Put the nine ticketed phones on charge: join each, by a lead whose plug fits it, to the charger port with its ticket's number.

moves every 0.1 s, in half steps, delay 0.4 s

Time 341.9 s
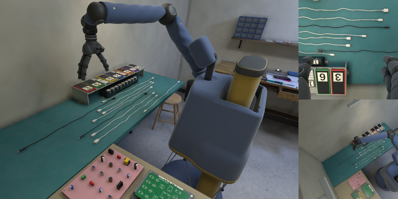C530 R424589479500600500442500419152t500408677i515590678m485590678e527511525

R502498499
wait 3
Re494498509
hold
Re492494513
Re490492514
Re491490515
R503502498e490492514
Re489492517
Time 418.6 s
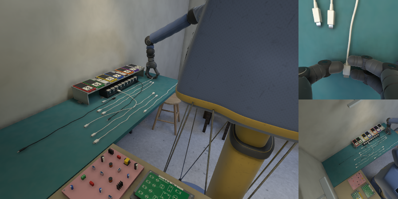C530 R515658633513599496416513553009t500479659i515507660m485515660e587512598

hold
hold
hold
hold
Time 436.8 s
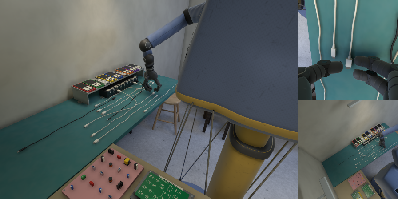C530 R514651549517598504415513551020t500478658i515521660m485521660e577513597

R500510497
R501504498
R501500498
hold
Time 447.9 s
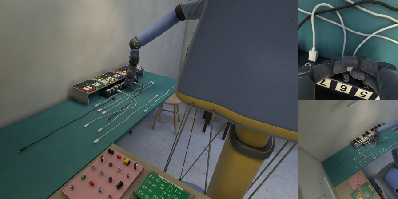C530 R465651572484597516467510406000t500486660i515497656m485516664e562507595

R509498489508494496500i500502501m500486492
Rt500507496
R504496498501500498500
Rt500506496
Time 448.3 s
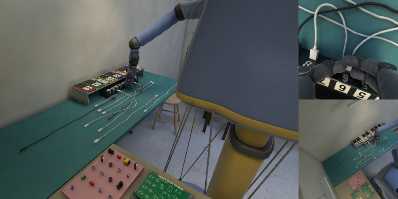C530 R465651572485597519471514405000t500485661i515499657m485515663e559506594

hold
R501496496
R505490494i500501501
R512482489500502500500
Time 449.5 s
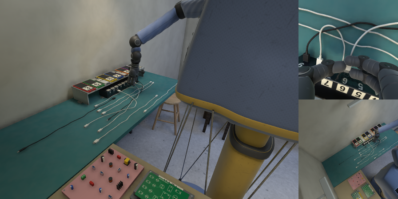C530 R473645567491597521462516409001t500484662i515502659m485514663e561503595

R562510476487552500500e549516507
R561518480489550501500t500508495i500499500m500488494
R557526482490546502500
R551530485490542502500
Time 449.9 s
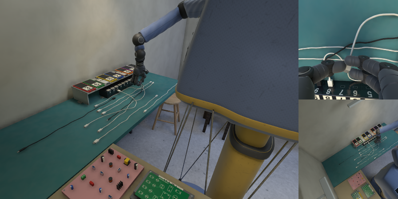C530 R487643561499599516432511428001t500484662i515502659m485514662e567503596

R540532492493534502500
R528532497496524502500
R515526497496516502500
R506516499497510503500
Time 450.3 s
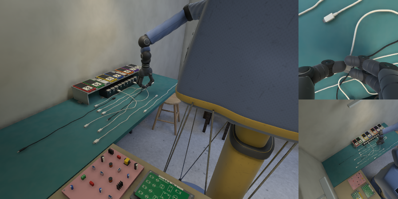C530 R500647556502600507409505458001t500484662i515501659m485514663e578507598

R501508498
hold
hold
hold
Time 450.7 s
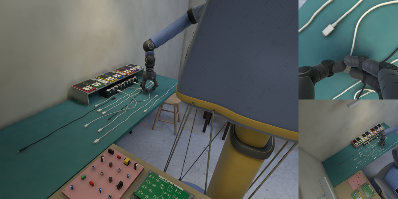C530 R506655555501600502402502478001t500484662i515501659m485514663e586512598

hold
hold
Rt500504497m500494497
Rt500499500m500499500
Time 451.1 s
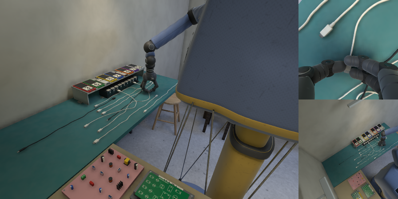C530 R506656555501600502402501479001t500484662i515501659m485514663e586512598

Rt500498500i500502500m500502500
Rt500497500i500503500m500503500
Rt500496500i500505500m500505500
Rt500491499i500518501m500510499
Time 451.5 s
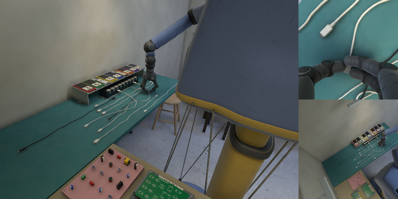C530 R506656555501600502402501479001t500484662i515501659m485514663e586512598

Rt500495498i500517501m500507498
Rt500497498i500514501m500504498
Rt500501498
hold
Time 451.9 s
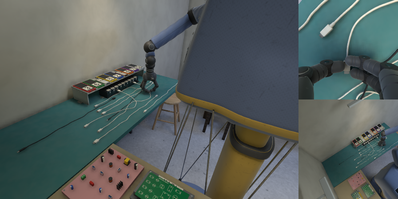C530 R506656555501600502402501479006t500481662i515504659m485516663e586512598

Rm500499499
hold
hold
hold
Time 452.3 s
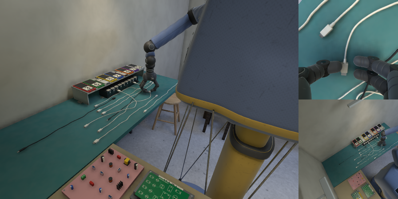C530 R506656555501600502402501479023t500476659i515520660m485522661e586512598

hold
hold
hold
hold
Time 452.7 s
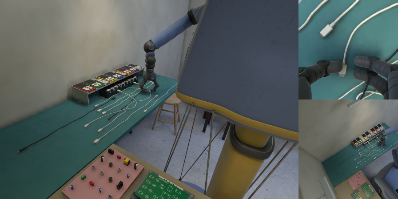C530 R506656555501600502402501479022t500477659i515521660m485522660e586512598

hold
hold
hold
hold
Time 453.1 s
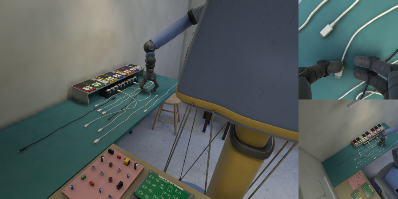C530 R506656555501600502402501479022t500477659i515521660m485522660e586512598

R509492505500512500500e512492502
R518488512500522500500
R521492515500526500500
R521502512500524500500
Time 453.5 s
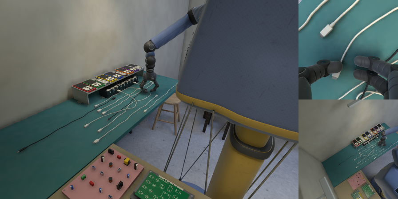C530 R506656555501600502402501479022t500477659i515521660m485522660e586512598

R514512509500516500500
R507516504500508500500
R503512500500504500500
R500504497
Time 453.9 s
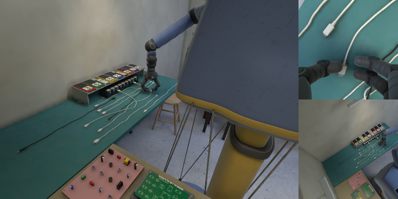C530 R509655558501600502400501493022t500477659i515521660m485522660e590511598

hold
hold
R501498498
hold
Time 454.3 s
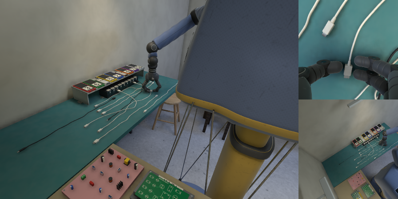C530 R511658560501600501400501501022t500477659i515521660m485522660e592513598

R501500498
R501502498i500501501
R501496498
Rm500500501
R500498497
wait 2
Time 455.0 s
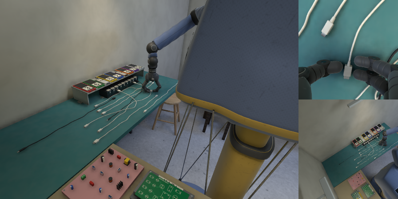C530 R511658560501600501400501501022t500477658i515521659m485521660e592513598

hold
Rt500505500i500495500m500495500
hold
R501500498t500505500i500495500m500495500
Rt500503500i500495500m500495500
Rt500503500i500495500m500495500
Rt500498500i500495500m500500499
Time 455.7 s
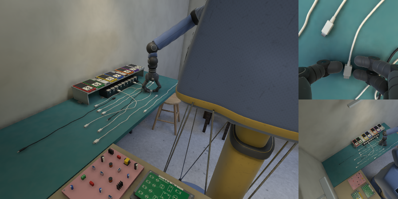C530 R511658560501600501400501501020t500478659i515521660m485521660e592513598

Ri500495500m500501500
Ri500495500
Ri500495500
R503502497i500495500
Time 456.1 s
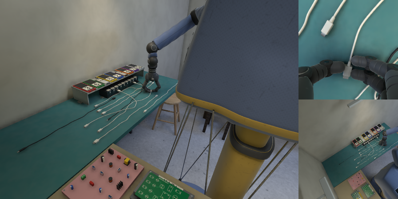C530 R511658560501600501400501501010t500483659i515514660m485515660e592513598

Ri500495500
Ri500495500
Ri500495500
Ri500495500
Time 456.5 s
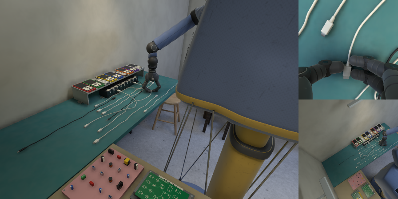C530 R511658560501600501400501501011t500480659i515510660m485516660e592513598

Rt500505499i500498499m500498499
Rt500509496i500495497m500494497
Rt500514493i500492494m500490495
Ri500490494
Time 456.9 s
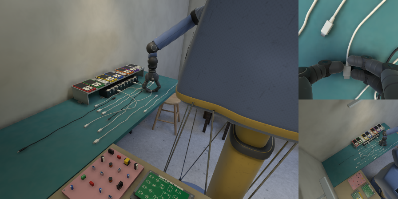C530 R511658560501600501400501501010t500480659i515507660m485516660e592513598

Ri500490495
hold
hold
Rm500490496
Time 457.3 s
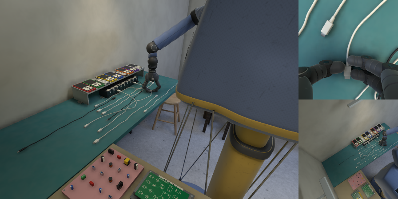C530 R511658560501600501400501501007t500482658i515507660m485515659e592513598

hold
hold
hold
hold
hold
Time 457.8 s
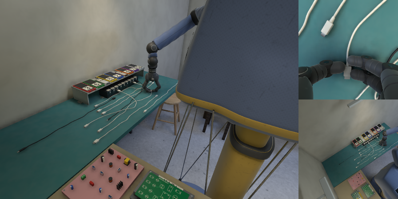C530 R511658560501600501400501501006t500482658i515507659m485515659e592513598

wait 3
R500488497
R497478495
R485468490500490500500
R473460485500478500500
R456454487500468500500t500513494i500489494m500490495
R443454494499458502500
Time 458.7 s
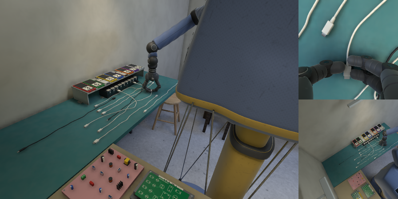C530 R511656559501600501400501501006t500482658i515507660m485515660e592512598

R435460503499450502500e456476500
R430468507496446502500
R427480513496444502500
R429494517497444500500
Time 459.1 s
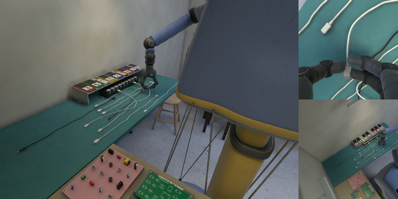C530 R504649558500600501402500482006t500483658i515507660m485515660e589510598

R431506521499448502500e440498492
R437516520499454502500e441500490
R452522517499462502500
R464526515499472502500
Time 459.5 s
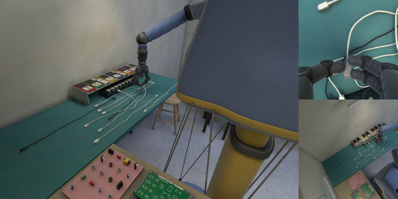C530 R486644561500600498421498439006t500483659i515507660m485515660e574506597

R477524509499482502500
R489516504500488500500
R497508500
R498500499
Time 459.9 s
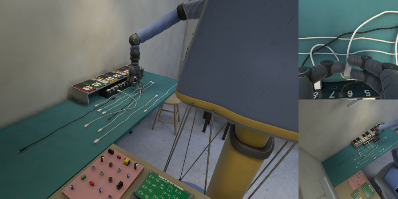C530 R475648565500600496441497420006t500483659i515507660m485515660e565506596

hold
hold
R498498499502500501500
R496496502502498501500
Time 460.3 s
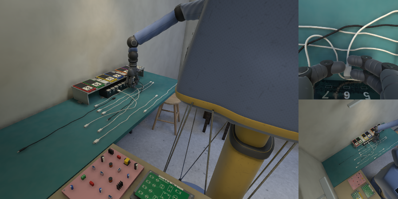C530 R472652566501600495447496415005t500483659i515507660m485515660e561508595

R492496504502498501500
R488496505502498501500
R486496507
R486496507502500501500
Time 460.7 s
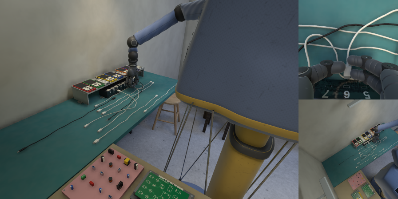C530 R472652566500600496447497415005t500483659i515507660m485515660e561508594

R491498505
R493502502
R494502501
R496502499
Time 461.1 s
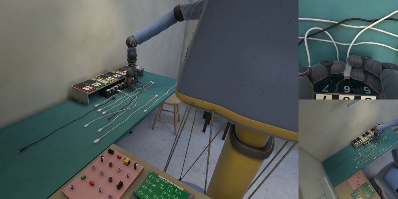C530 R469651568499600497448497415005t500483659i515507660m485515660e559508594

R497500497
R498498499
R497496500
R496496502
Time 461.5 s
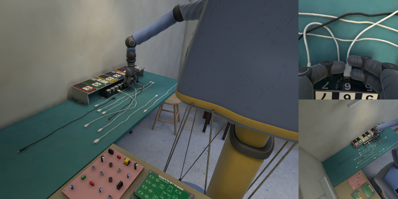C530 R467653569499600497448497415005t500483659i515507660m485515660e558509594

hold
R497498500
hold
hold
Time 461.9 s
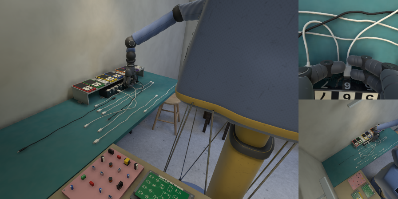C530 R467653570499600497448497415005t500483659i515507661m485515660e557509594

R497496500t500515491i500487492m500487493
R494496501t500519488i500484490m500484491
R492496504i500483489m500483491
R489496507t500520487e483496496
R488494505e483496496
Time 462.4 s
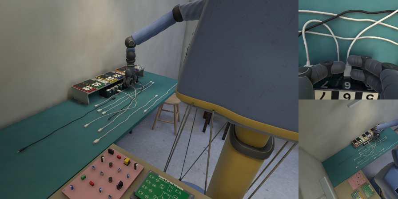C530 R467653570499600497448497414005t500483659i515507661m485515660e557509593

R486494507
hold
hold
R497496500
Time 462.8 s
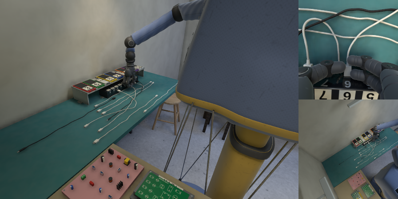C530 R465653570499600497448497414005t500483659i515507661m485515660e556508593

R503496497500500500500t500514491i500490493m500488494
R504496495t500503497i500503497m500498498
R504494495t500496500i500512499m500505500
R505486494t500494500i500514499m500506500
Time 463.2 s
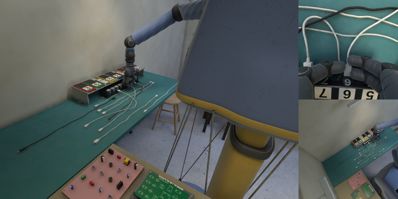C530 R465653571499600497449497414005t500483659i515507661m485515660e555508593

R505474491500500500500t500494501i500512501m500506500
R504462480502494501500t500497500i500505501m500503500
R498452465503486500500
R490450443503476500500t500501500
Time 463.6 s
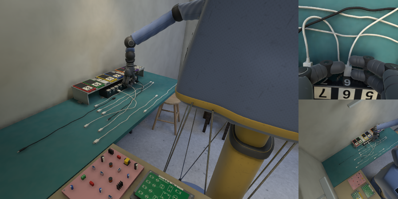C530 R466652570499600497449497414014t500480659i515516659m485518660e556508593

R483454423504468501500e464476491
R474466409504460501500e447478485
R471480400504456501500e437492479
R468492398506452502500e430498475
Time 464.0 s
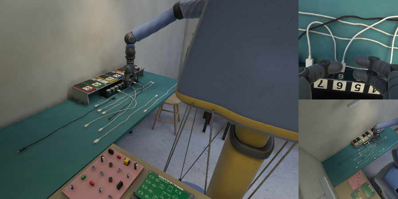C530 R465643563498600499459498409021t500477659i515521660m485521660e556503594

R468500401505450504500e426498470
R470506405505450504500
R464506405503450505500
R467516405503450505500
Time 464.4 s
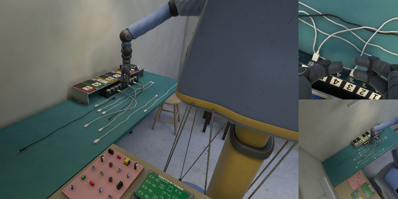C530 R460638545497600501486501401020t500478659i515521660m485521660e547500591

R467514408503450505500e437510466
R467516408502450507500e437510461
R466516407502450507500
R465516404501450506500
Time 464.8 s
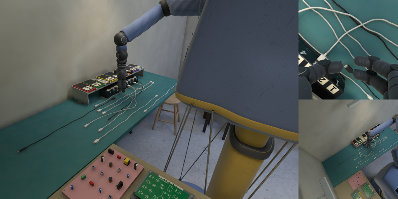C530 R451641522492600503529505405020t500478659i515521660m485521660e527501582

R464516403499454507500
R466514407499458507500e448514459
R469510415501464506500
R473504426499472504500
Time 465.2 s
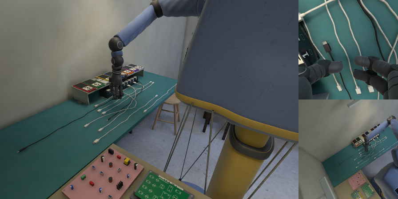C530 R444644504488599502560509420020t500478659i515521660m485521660e515502575

R480504439499480504500
R486502457500486503500
R493502474499492502500
R497500485
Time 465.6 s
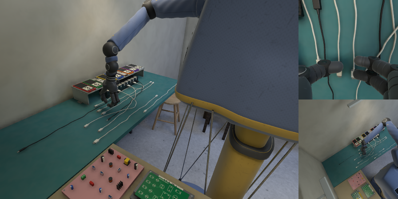C530 R436648484484599497580511442020t500478659i515521660m485521660e502505564

hold
hold
hold
R501508496
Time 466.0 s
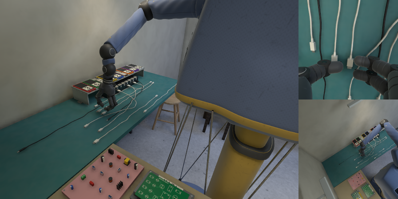C530 R433649476483598495585512450020t500478659i515521660m485521660e497508559

R501518496500498500500
R500524497e495512493
R500524497e495512493
R503522497e500518497
R501516498e501516498
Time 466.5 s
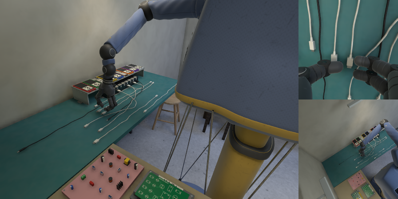C530 R433650476483598495585512449020t500478659i515521660m485521660e496509559

R501508498e501512498
R500504497501500498500e500512497
R500502497e502508501
Re500502500
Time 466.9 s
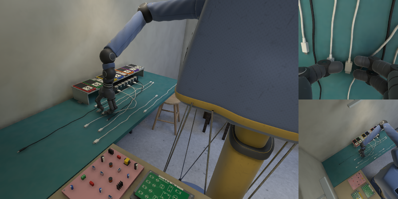C530 R433656475483598495586512450020t500478659i515521660m485521660e495512557

hold
hold
R501502498t500504499i500496500m500496500
Rt500505499m500495500
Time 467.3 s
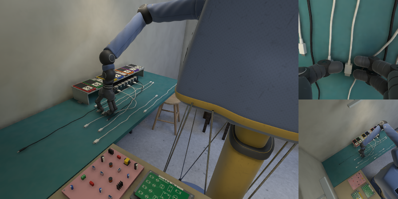C530 R433657475484599495586512450020t500478659i515521660m485521660e495513557

R501502498t500505500i500496501
Ri500496501m500495500
Rt500503500i500496501m500495500
Rt500498500i500495500m500495500
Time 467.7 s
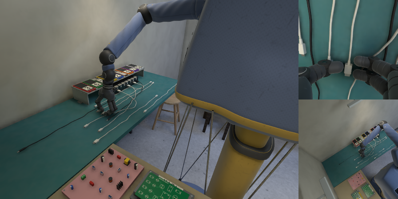C530 R433657475484599495586511450017t500480659i515520659m485519660e495513557

Ri500495500m500501500
Ri500495500m500501499
Ri500495500
hold
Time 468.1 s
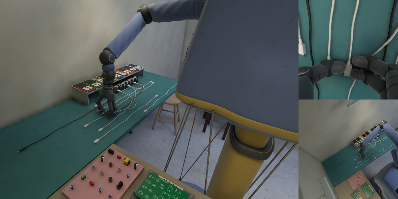C530 R433657475484599495586511450010t500484659i515516660m485515660e495513557

Ri500495500
Ri500495500
hold
Ri500495500
